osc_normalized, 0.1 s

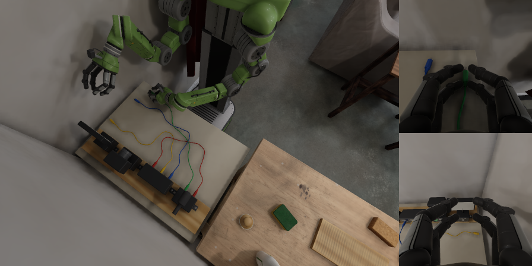R 607 -197 345, 86 0 -50, 0 -100 0, 27, tips 18 -21 146, 18 21 146, -18 21 147, -18 -21 147. L 362 -177 28, -6 -86 -51, -100 7 0, 7, tips 18 12 146, 18 -12 146, -18 -11 147, -18 11 147. Base. Camera 746 356 1007, -31 -17 -93, -56 83 4

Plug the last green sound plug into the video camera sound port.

[0.000, 0.000, 0.000, 0.000, 0.000, 0.000, 0.58, 0.000, 0.000, 0.000, 0.000, 0.000, 0.000, 0.000, 0.000, 0.000, 0.000, 0.000, 0.000, 0.000, 0.000, 0.000, 0.000, 0.000, 0.000, 0.70, 0.000, 0.056, 0.007, 0.000, -0.061, 0.009, 0.000, 0.080, -0.042, 0.000, -0.079, -0.041, 0.000, 0.000, 0.000]
